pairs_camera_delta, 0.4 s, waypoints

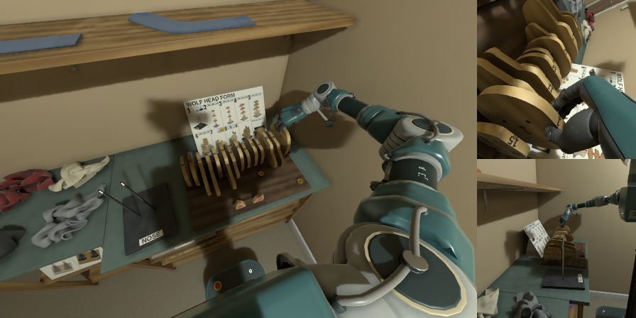R 207 -147 750, -14 24 96, -94 28 -21, 11, tips 15 34 124, 24 59 126, 6 59 125, -10 41 57, -21 41 52. Base. Head -20 53. Camera 716, 0 -59 -80

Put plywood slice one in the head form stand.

position x=-1 y=-54 z=-74 rotation rx=-0.1 ry=+0.0 rz=+0.0 grip=-11 thumb thumb_x=+2 thumb_y=+19 thumb_z=-7 index index_x=-2 index_y=-10 index_z=-4 middle middle_x=+0 middle_y=-9 middle_z=-4 ring ring_x=+0 ring_y=+0 ring_z=+0 little little_x=+0 little_y=+0 little_z=+0 | base forward=+0 left=+0 turn_left=+0.0 | head pan=+0.1 tilt=-0.1
